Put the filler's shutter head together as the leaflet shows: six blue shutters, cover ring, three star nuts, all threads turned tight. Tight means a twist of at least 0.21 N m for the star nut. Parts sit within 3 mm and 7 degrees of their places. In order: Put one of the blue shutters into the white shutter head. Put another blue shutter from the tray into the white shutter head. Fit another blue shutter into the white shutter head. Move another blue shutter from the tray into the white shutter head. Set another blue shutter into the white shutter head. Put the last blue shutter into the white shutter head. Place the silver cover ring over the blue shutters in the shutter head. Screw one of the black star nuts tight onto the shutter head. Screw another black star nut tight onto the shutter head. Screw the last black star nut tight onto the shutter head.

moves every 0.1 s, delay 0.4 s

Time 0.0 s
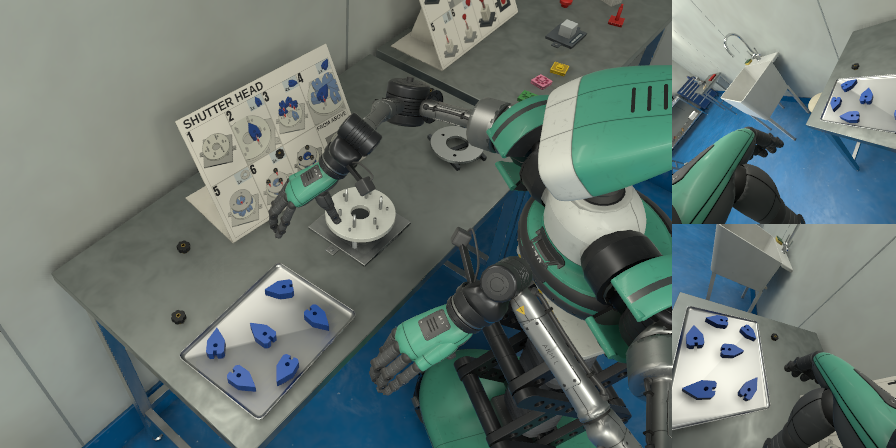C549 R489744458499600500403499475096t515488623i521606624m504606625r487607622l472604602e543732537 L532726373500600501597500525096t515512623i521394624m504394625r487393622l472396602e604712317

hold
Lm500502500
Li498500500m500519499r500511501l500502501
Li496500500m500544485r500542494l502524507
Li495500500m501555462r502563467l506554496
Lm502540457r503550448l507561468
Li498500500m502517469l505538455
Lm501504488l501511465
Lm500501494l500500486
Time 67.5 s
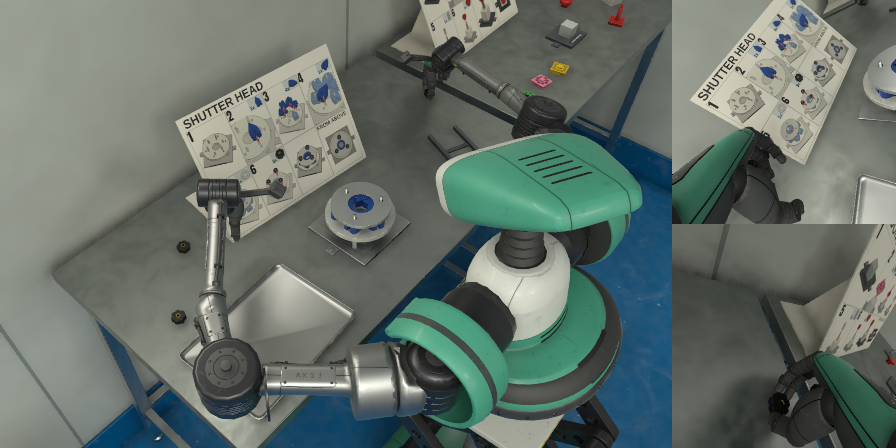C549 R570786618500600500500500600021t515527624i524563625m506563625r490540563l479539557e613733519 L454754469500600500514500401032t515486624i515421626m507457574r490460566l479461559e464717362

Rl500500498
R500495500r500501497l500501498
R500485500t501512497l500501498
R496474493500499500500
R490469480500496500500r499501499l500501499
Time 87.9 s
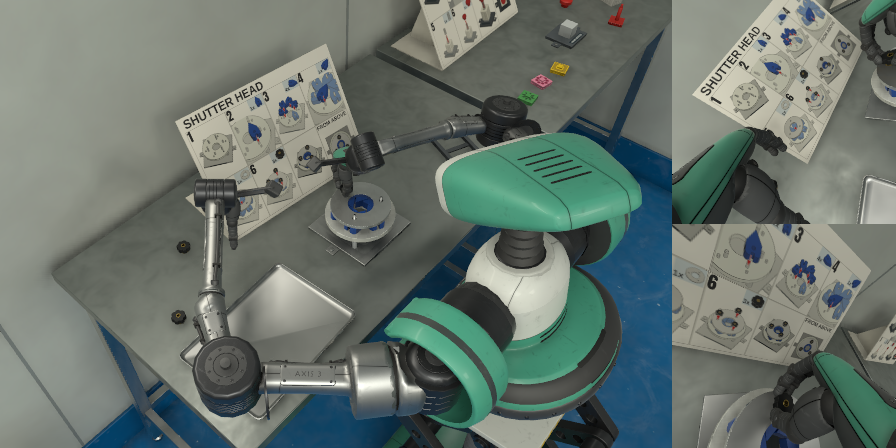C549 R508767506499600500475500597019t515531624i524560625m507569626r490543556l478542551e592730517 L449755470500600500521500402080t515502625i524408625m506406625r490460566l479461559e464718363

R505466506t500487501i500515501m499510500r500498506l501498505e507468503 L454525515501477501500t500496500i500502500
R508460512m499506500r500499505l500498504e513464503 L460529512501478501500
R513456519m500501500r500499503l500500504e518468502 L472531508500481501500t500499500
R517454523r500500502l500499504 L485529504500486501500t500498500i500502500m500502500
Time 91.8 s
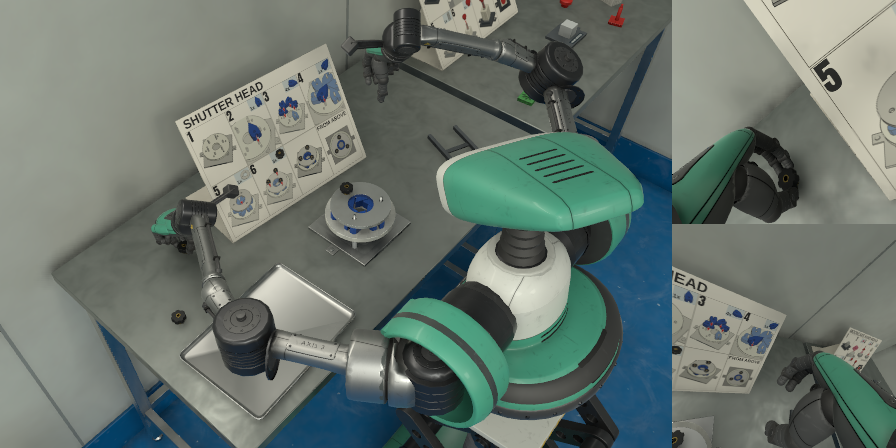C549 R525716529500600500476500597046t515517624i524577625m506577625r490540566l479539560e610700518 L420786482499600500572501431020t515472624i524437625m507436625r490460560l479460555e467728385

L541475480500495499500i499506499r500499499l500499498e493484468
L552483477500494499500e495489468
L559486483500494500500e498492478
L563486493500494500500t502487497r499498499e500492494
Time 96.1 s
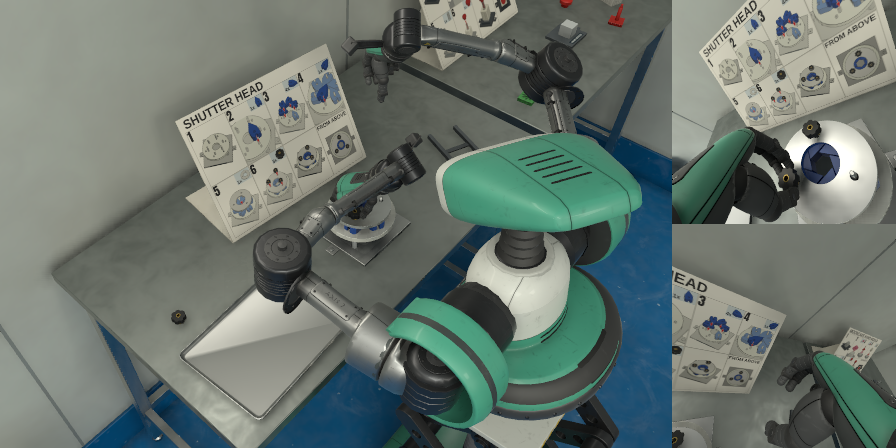C549 R525716529500600500476500597046t515517624i524577625m506577625r490540566l479539560e610700518 L515766487499600500590501457021t516472624i524436625m506436625r489457556l478458551e481716411

L499501536t500507500i496510498m501493500r500501502l500501501
L477501532i497506498m503497498r501504503l501502505
L464502499t499505500i499498499m502500498r500501505l500501504
L472500468i500497500m500499500r500501503l501502504
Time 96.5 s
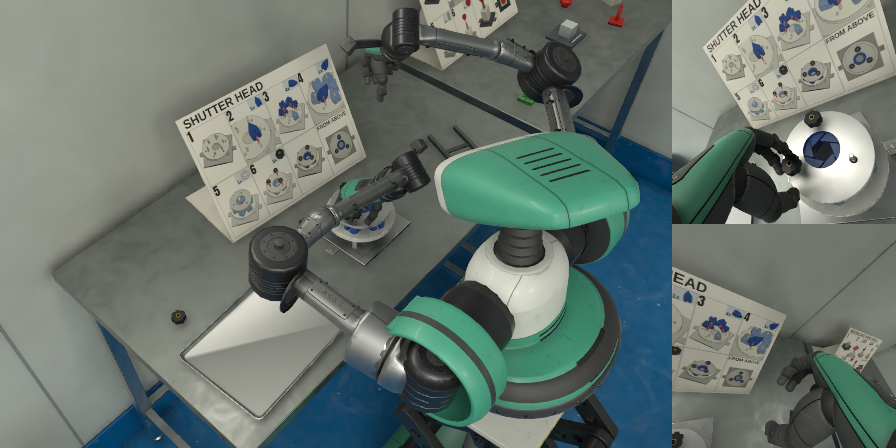C549 R524716529500600500476500597046t515517624i524577625m506577625r490540566l479539560e610700518 L518766484499600500591501458032t516474624i526420627m504433626r489457556l478458551e483713414

L502499457r500499505l501501504e483498478
L528500466t489495500l501501504e500497500
L539499503t493494499r500499503e519498524
L529499535t498498500r500500502e529499534
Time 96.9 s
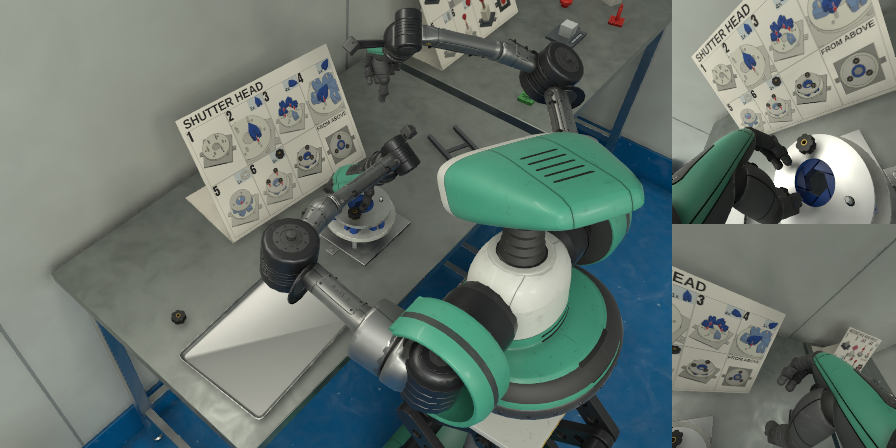C549 R526716531499600500476500597046t515517624i524577625m506577625r490540566l479539560e611700518 L510766489501600500590500456044t529486625i523428625m507426625r490459560l478460555e479713409

L501500544t499499500l500500501e518501521
L474501530i501508499e501501502
L461500495i500501500m500504499r500501501e481500478
L471499464501500500500m500501500e473499466
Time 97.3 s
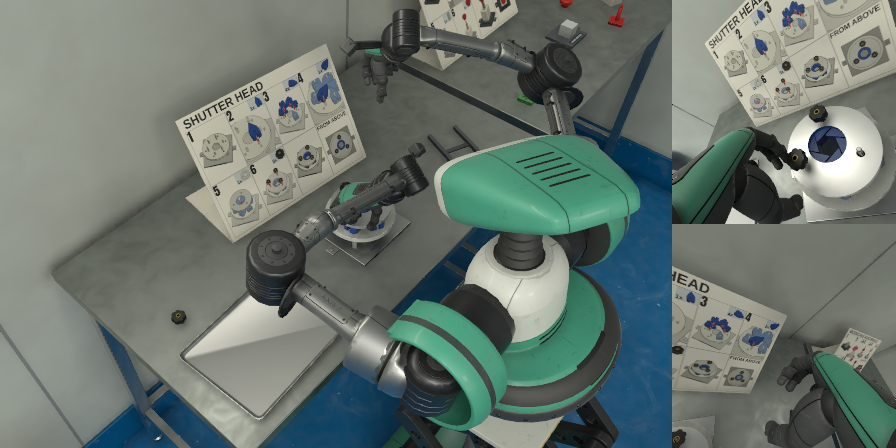C549 R524715528500600501476499597046t515517624i524577625m506577625r490540566l479539560e610700518 L518766483500600500591500458044t515480624i522417626m506425625r490459564l479461559e483713414

L503500457e483499478
L529500468t488493500
L539499505t494495499
L528500535t498499500
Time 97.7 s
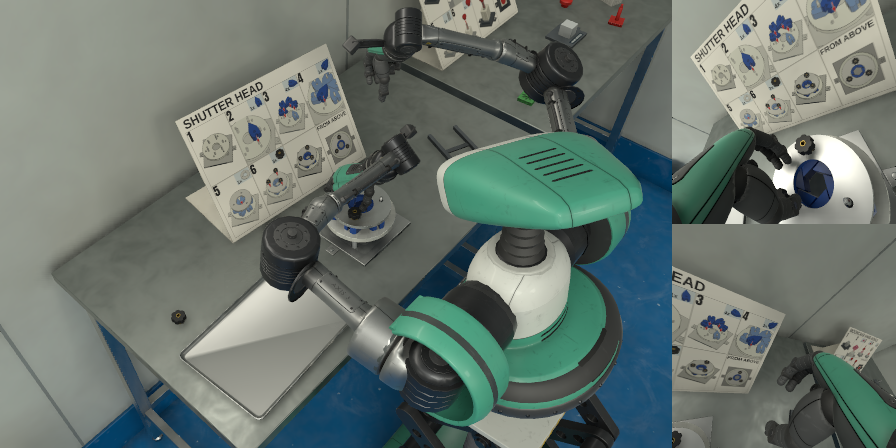C549 R526716530499600500476500597046t515517624i524577625m506577625r490540566l479539560e611700518 L510766490501600500590500456042t525483625i524427625m506426625r490460566l479461560e479713409

L500501543t499500500e518500520
L474501530i501508499e500498499
L462499495i501502500e482497479
L472500465
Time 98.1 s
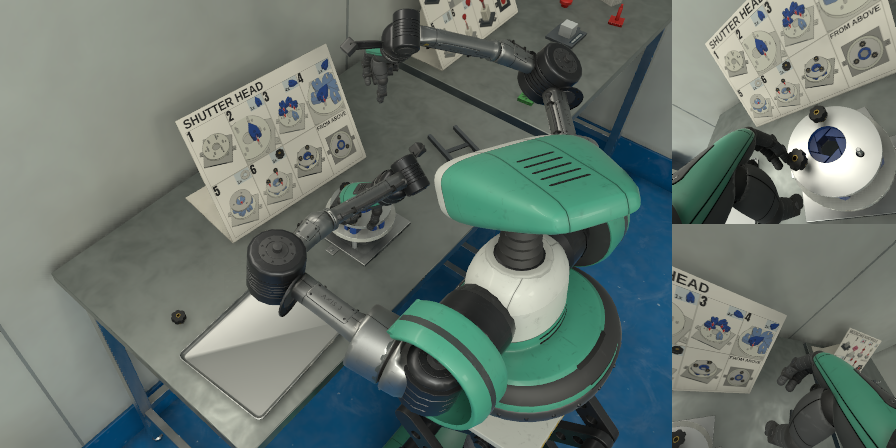C549 R524716528500600500476500597046t515517624i524577625m506577625r490540566l479539560e610700518 L518766483499600500591501458044t515480624i522417626m506425626r490460566l479461560e483713414

L503500458
L528500469t489492500i500499500
L539500504t495495499e519499524
L529500535t498498500e528499533
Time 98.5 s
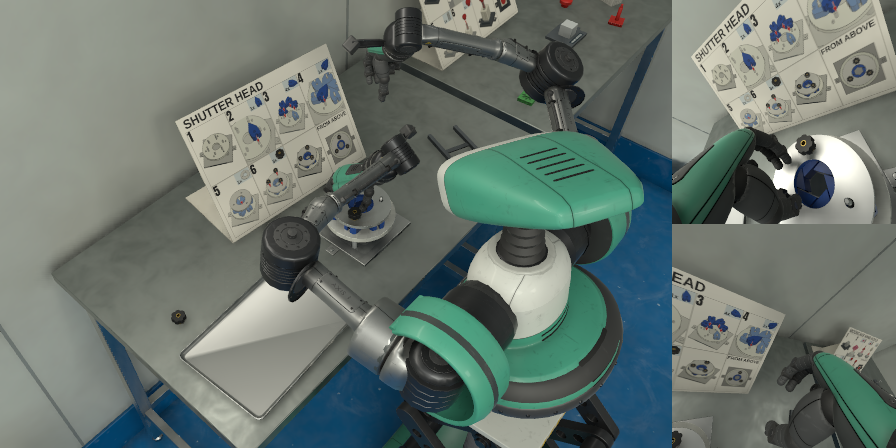C549 R526716530500600500476500597046t515517624i524577625m506577625r490540566l479539560e610700518 L511767490500600500590500457042t525484625i524427625m506426626r490460566l479461560e479713409

L501500543t499500500i501507500e518500521
L474501530i500508499e500501500
L461500495i500502500m501504499e480499477
L471498465m500501500
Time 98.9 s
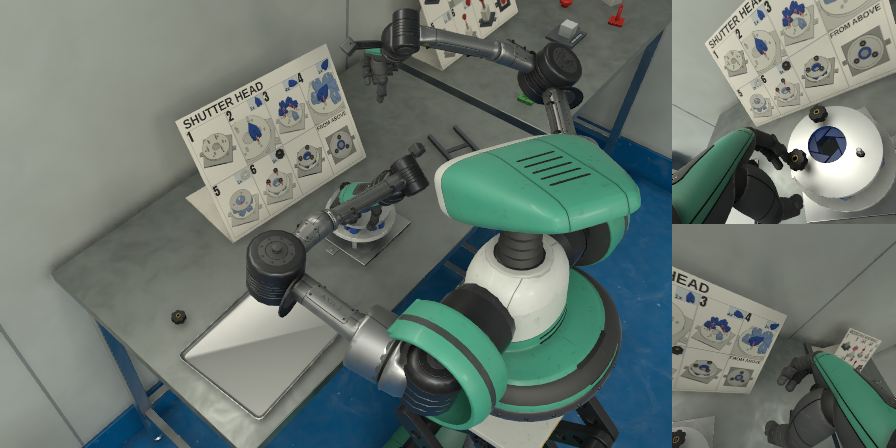C549 R524715528500600500476500597046t515517624i524577625m506577625r490540566l479539560e610700518 L518767483499600500591501458044t515480624i523417626m506425626r490460566l479461560e483713414

L503500457i500499500
L528500469t487492499
L539500505t495494499e519498524
L529500535t499499500
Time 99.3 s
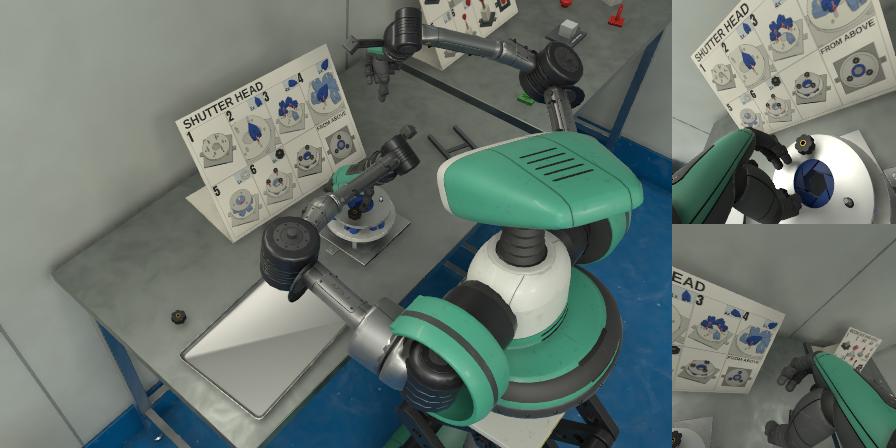C549 R526716530499600500476500597046t515517624i524577625m506577625r490540566l479539560e610700518 L510767490501600500590500457042t525484625i524427625m507426625r490460566l479461560e479713409

L501501543
L474501530i500507499
L461500495i500502500m501504499
L471499465i500500501m500501499e472497465
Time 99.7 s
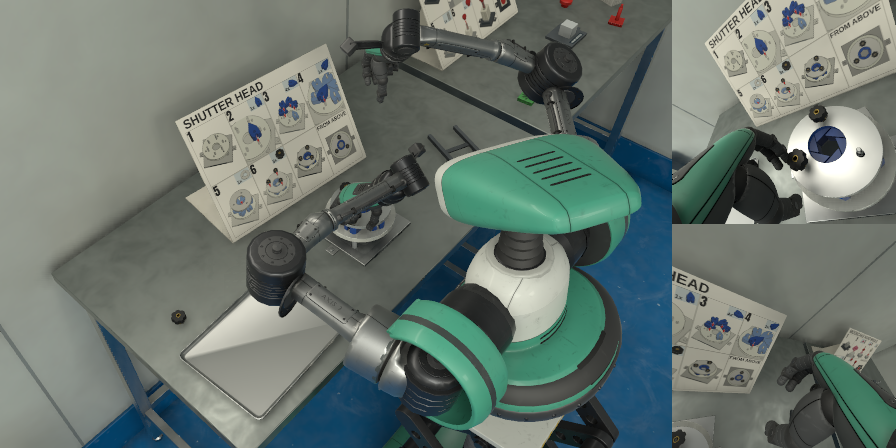C549 R524715528500600500476500597046t515517624i524577625m506577625r490540566l479539560e610700518 L518767483499600500591501458043t515480624i523417626m506426626r490460566l479461560e483712414

L503500457e483497478
L529500469t487492499m500499500e500498500
L539500505t495494499i500500499e519499524
L528500535t499498499
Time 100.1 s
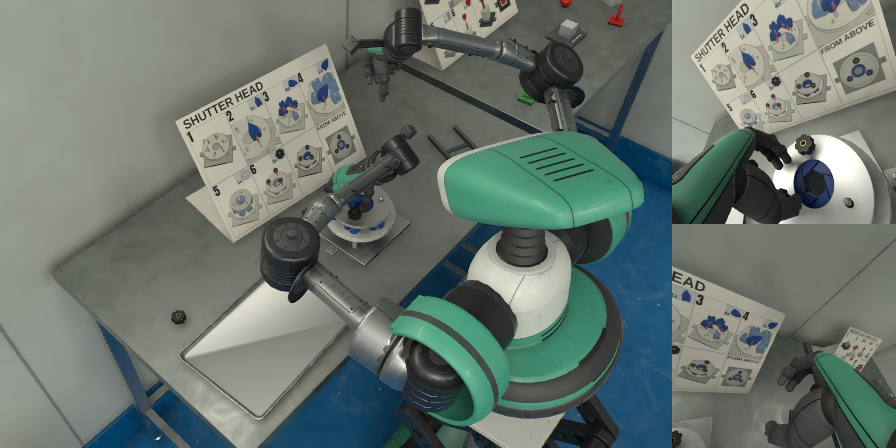C549 R526716530500600500476500597046t515517624i524577625m506577625r490540566l479539560e611700518 L510767490501600500590500457042t525484625i524427625m506427625r490460566l479461560e479713409

L500501543t499500500i501507499
L474500529t500501500i501507499m501506499
L461499495i500502500
L471499465i500500501e472497465
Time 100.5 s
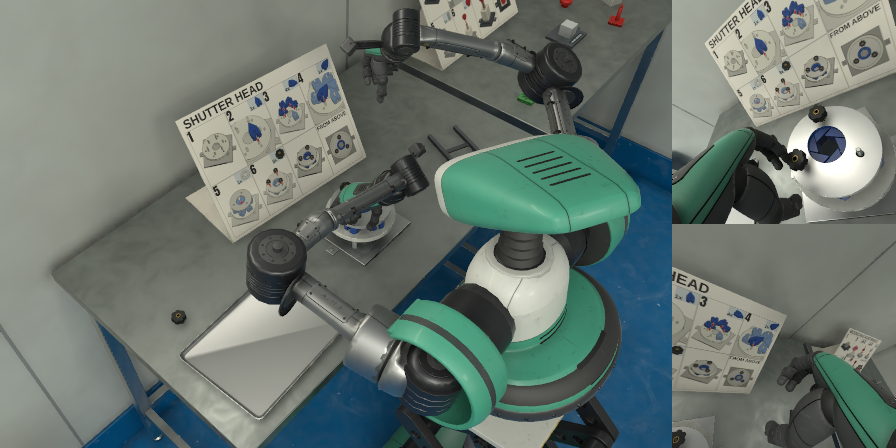C549 R524715528500600500476500597046t515517624i524577625m506577625r490540566l479539560e610700518 L518767483499600500591501458044t515480624i523417626m506425625r490460566l479461560e483712414

L503500458t496499500i500499500e483496478
L529501469t490492500e500498500
L539500504t495494500e519499524
L528500535t498498500
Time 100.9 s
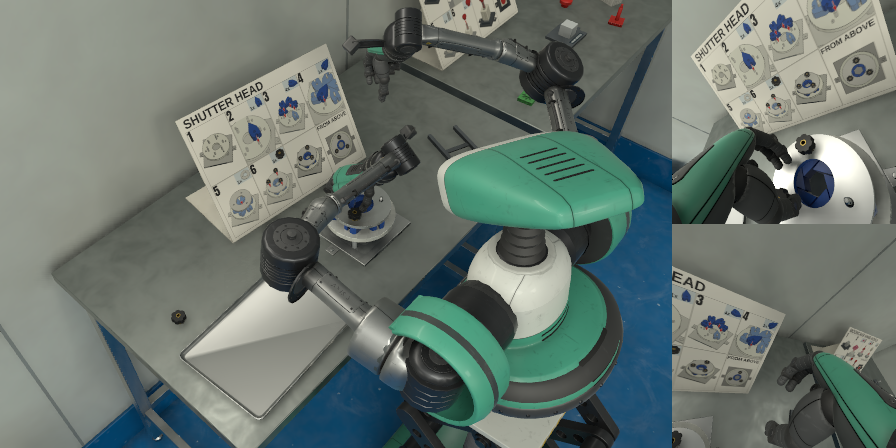C549 R526716530500600500476500597046t515517624i524577625m506577625r490540566l479539560e611700518 L510767490501600500590500457042t525484624i524427625m506426625r490460566l479461560e479713409

L500500543t499500500i501507500
L474500530i500508500
L461500495i500502500
L471500465e473497466
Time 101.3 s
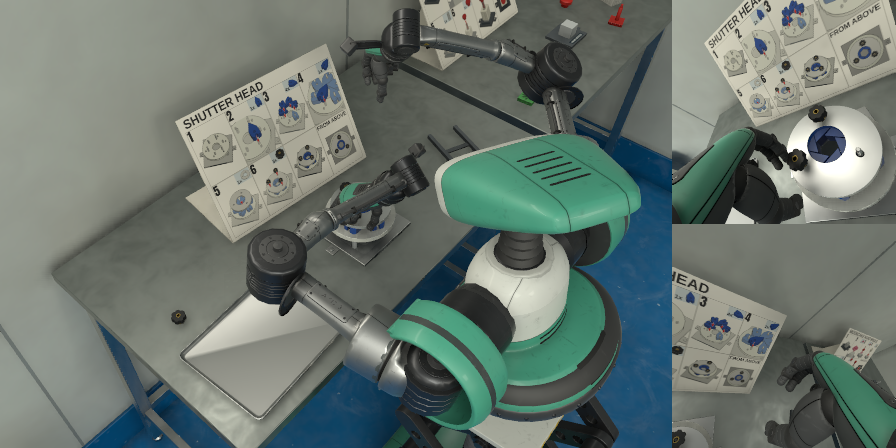C549 R524715528500600500476500597046t515517624i524577625m506577625r490540566l479539560e610700518 L518767483499600500591501458044t515480624i523417625m506426625r490460566l479461560e483712414

L503500457t496499500i500499500e483497478
L529500468t486493500e500498500
L539500504t493494499e518501524
L528499535t498498499e528499533
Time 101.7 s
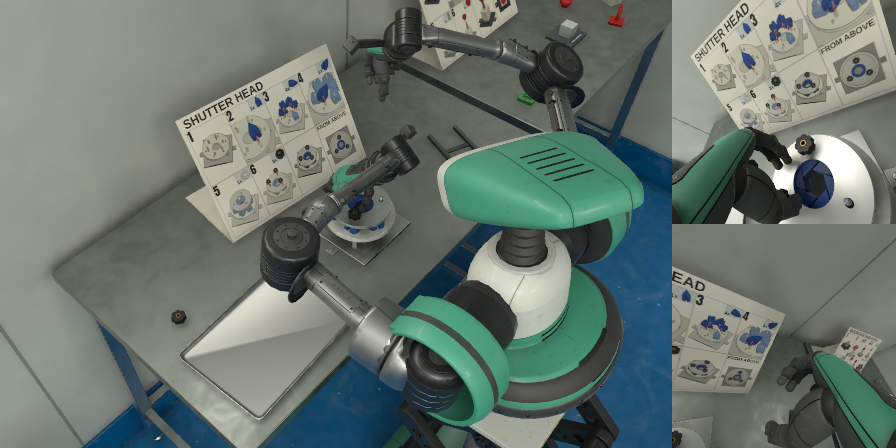C549 R526716530500600500476500597046t515517624i524577625m506577625r490540566l479539560e611700518 L510767490501600500590500457041t526483625i524427625m506426625r490460566l479461560e479713409

L501501543
L475500531t501501500i501508499
L462501496i500502500
L471500465
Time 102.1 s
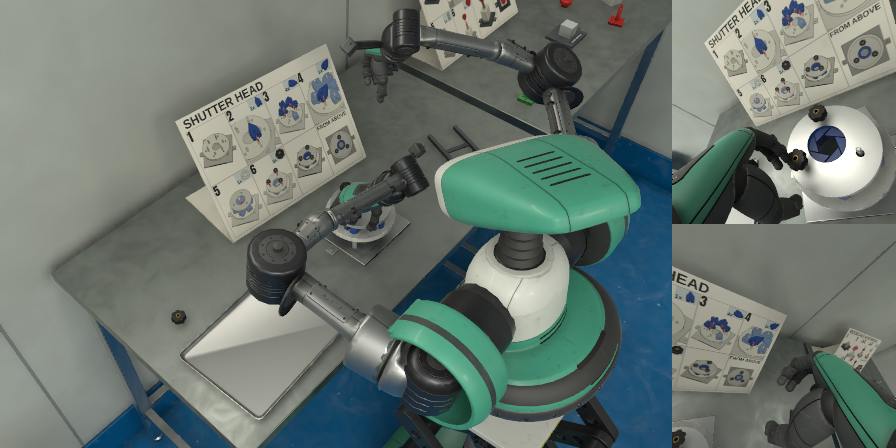C549 R524716528500600500476500597046t515517624i524577625m506577625r490540566l479539560e610700518 L518767483499600500591501458043t514480624i522417626m506426625r490460566l479461560e483712414

L502500457i500499500e483496477
L529500468t485495500
L538499502t488494500
L530500531t497498500
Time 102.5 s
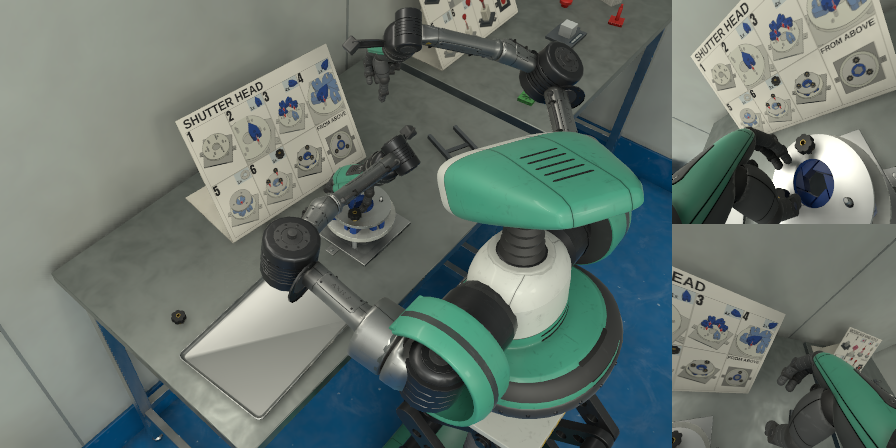C549 R526716530500600500476500597046t515517624i524577625m506577625r490540566l479539560e611700518 L510767490500600500590500457042t525483624i524427625m506426625r490460566l479461560e479713409

L507501529t499500500i501506500
L487501509i501512500
L484500499e489497487
Lt501500500i501500500
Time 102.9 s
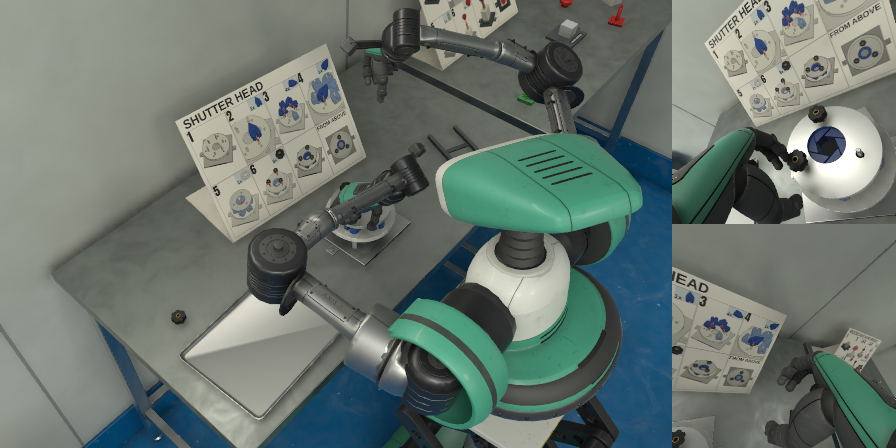C549 R524715528500600500476500597046t515517624i524577625m506577625r490540566l479539560e610700518 L518767482499600500591501458043t514480624i522417626m506426625r490460566l479461560e483713414

hold
hold
hold
hold
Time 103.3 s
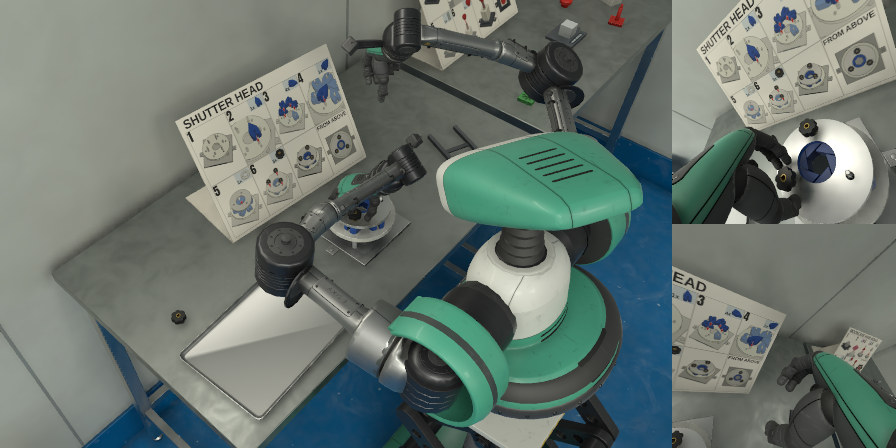C549 R526716530500600500476500597046t515517624i524577625m506577625r490540566l479539560e610700518 L515767487500600500590500457038t514480624i523428626m506426625r490460566l479461560e481712412

L506500484
L512500474
L518500497
L519500529e522500526
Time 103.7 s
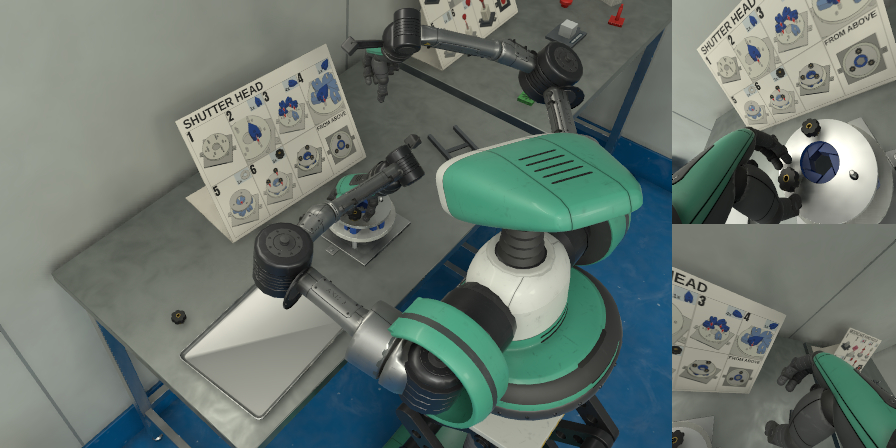C549 R525716529500600500476500597046t515517624i524577625m506577625r490540566l479539560e610700518 L515767487500600500590500457039t515480624i524427626m506426625r490460566l479461560e481712412

L498500539i499512499e517498519
L475499531i499511498m502504499
L462500497i500502499m501504499
L471500466i500498500m500501500
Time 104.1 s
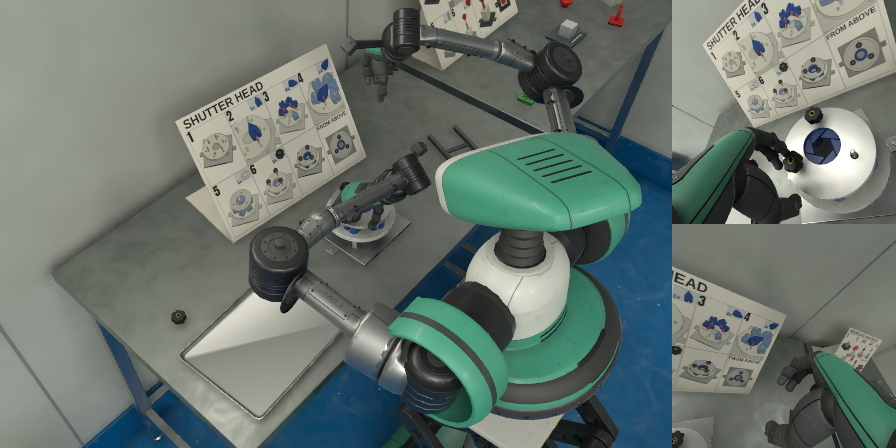C549 R524716529500600500476500597046t515517624i524577625m506577625r490540566l479539560e610700518 L518767483500600500591500458044t515480624i524417626m505425625r490460566l479461560e483713414

L502500458t496499500i500497501e483498478
L529501467t484498501e500497500
L537499497t476499500e516500521
L528498531t494500499e527501532
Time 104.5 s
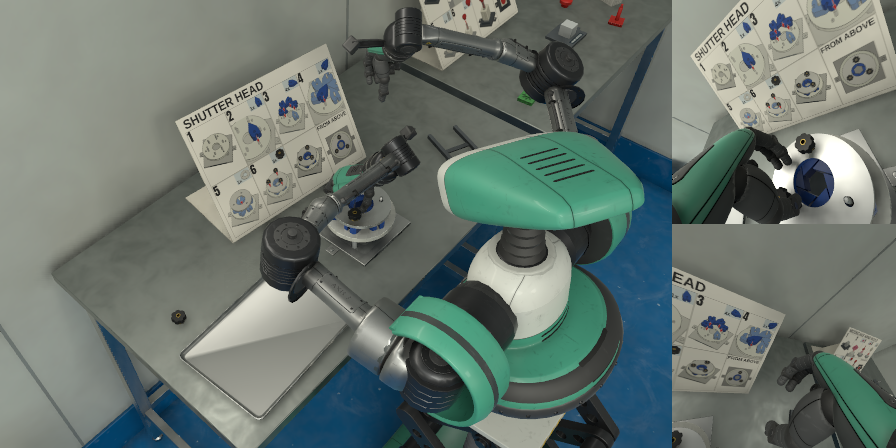C549 R526716530499600500476500597046t515517624i524577625m506577625r490540566l479539560e611700518 L511767490500600500590500457040t526482624i524429624m506426625r490460566l479461560e479713409

L500499543t498500500m500499500e518502521
L475500533i501510499e501500501
L463501498i501503500m501503500e481499478
L472499466t501500500e473498466
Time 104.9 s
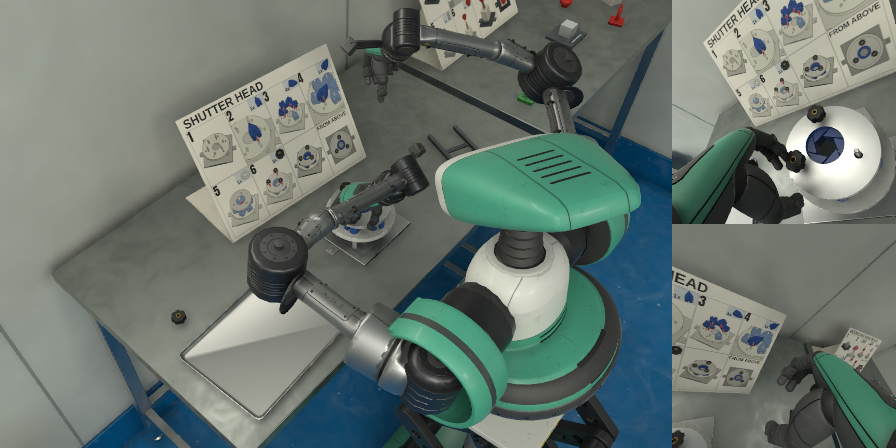C549 R524715528500600501476499597046t515517624i524577625m506577625r490540566l479539560e610700518 L518767482499600500591501459043t515480624i520417626m506427625r490460566l479461560e483713414

L502499457i500499500e483499478
L529500466t487499500e500499500
L537499498t483498501e517499521
L528499532t494499500
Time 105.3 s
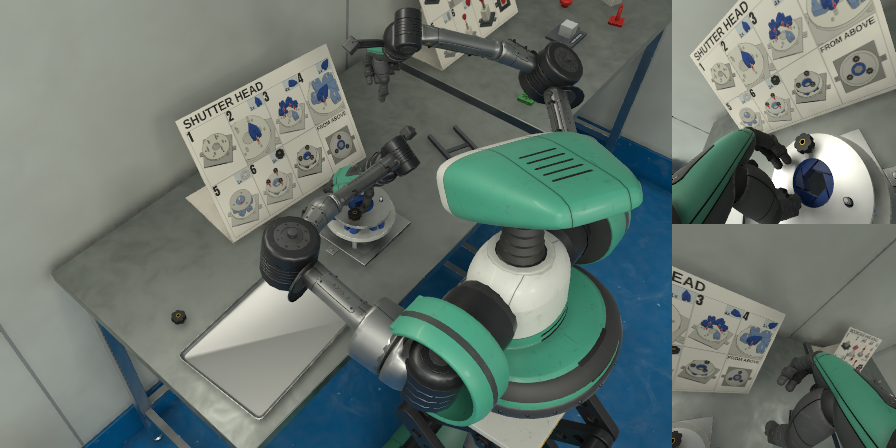C549 R526716531499600500476500597046t515517624i524577625m506577625r490540566l479539560e611700518 L511767491500600500590500457041t524483625i524427625m506426625r490460566l479461560e479712409

L500500544t496499500
L474501533t499500500i502510500m501503499
L463500498i501503500m501504499e481498478
L472499465i500501500m500501500e473496466
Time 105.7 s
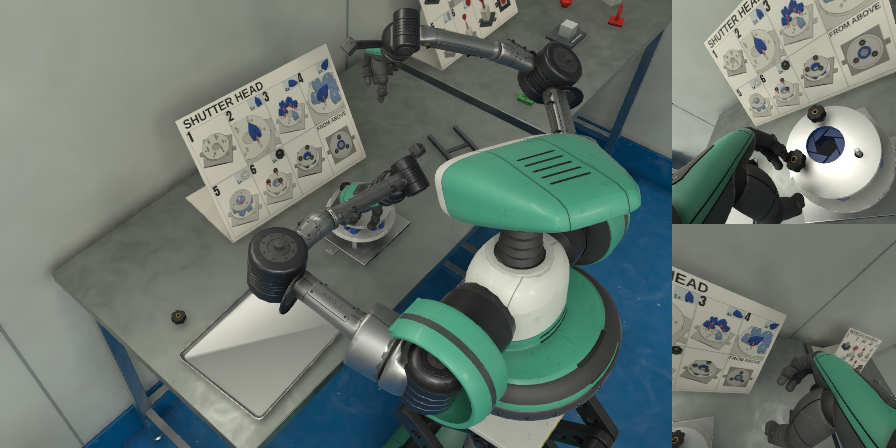C549 R524715528500600501476499597046t515517624i524577625m506577625r490540566l479539560e610700518 L518767482499600500591501459044t517481625i520417626m506426626r490460566l479461560e483712414

L503499457i500499500e483497478
L529500466t486499500e500499500
L537499498t483499500e516502521
L528498532t494499500e527501532
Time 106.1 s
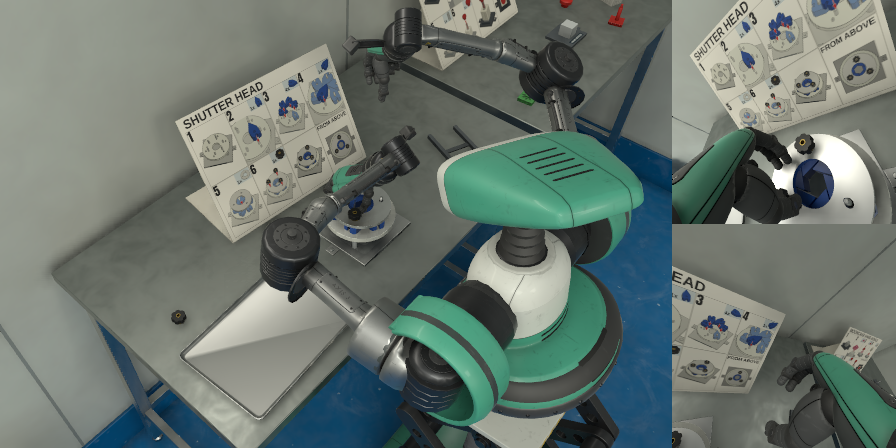C549 R526716530500600500476500597046t515517624i524577625m506577625r490540566l479539560e611700518 L511767491500600500590500457040t525482625i524427625m506426625r490460566l479461560e479712409

L500500544t496500500i501506499e518502521
L474501533i501510499m501503499e501500501
L463501498i500503500m501503499e481499478
L471499468i501500500
